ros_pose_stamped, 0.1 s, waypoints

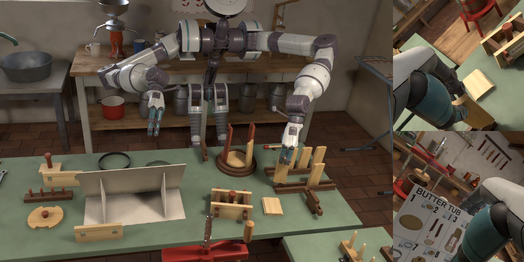R 777 -431 312, 39 -13 -91, 90 -15 40, 119, tips 21 -14 152, 30 130 154, 6 130 155. L 879 139 189, -3 2 -100, -93 35 3, 8, tips 21 -42 153, 34 -70 155, 9 -71 155. Base. Camera 2053 -515 1121, -83 17 -54, 17 98 5
right_pose: {position: {x: 0.7768, y: -0.4308, z: 0.3121}, orientation: {x: 0.749, y: 0.628, z: 0.108, w: 0.178}}
right_gripper: {position: 0.1190}
right_thumb: {thumb_x: 0.0214, thumb_y: -0.0136, thumb_z: 0.1519}
right_index: {index_x: 0.0299, index_y: 0.1296, index_z: 0.1536}
right_middle: {middle_x: 0.0058, middle_y: 0.1303, middle_z: 0.1545}
left_pose: {position: {x: 0.8792, y: 0.1385, z: 0.1894}, orientation: {x: 0.568, y: -0.823, z: -0.015, w: 0.007}}
left_gripper: {position: 0.0076}
left_thumb: {thumb_x: 0.0214, thumb_y: -0.0424, thumb_z: 0.1531}
left_index: {index_x: 0.0339, index_y: -0.0697, index_z: 0.1551}
left_middle: {middle_x: 0.0091, middle_y: -0.0711, middle_z: 0.1545}
base: {forward: 0.0000, left: 0.0000, turn_left: 0.000}

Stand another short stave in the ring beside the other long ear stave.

right_pose: {position: {x: 0.7771, y: -0.4299, z: 0.3126}, orientation: {x: 0.750, y: 0.629, z: 0.108, w: 0.176}}
right_thumb: {thumb_x: 0.0212, thumb_y: -0.0135, thumb_z: 0.1519}
right_index: {index_x: 0.0300, index_y: 0.1295, index_z: 0.1536}
right_middle: {middle_x: 0.0057, middle_y: 0.1302, middle_z: 0.1545}
left_pose: {position: {x: 0.8691, y: 0.1247, z: 0.1926}, orientation: {x: 0.456, y: -0.890, z: -0.017, w: 0.007}}
left_gripper: {position: 0.0000}
left_thumb: {thumb_x: 0.0244, thumb_y: -0.0657, thumb_z: 0.1446}
left_index: {index_x: 0.0314, index_y: -0.0574, index_z: 0.1506}
left_middle: {middle_x: 0.0080, middle_y: -0.0598, middle_z: 0.1494}
base: {forward: 0.0002, left: -0.0006, turn_left: 0.000}
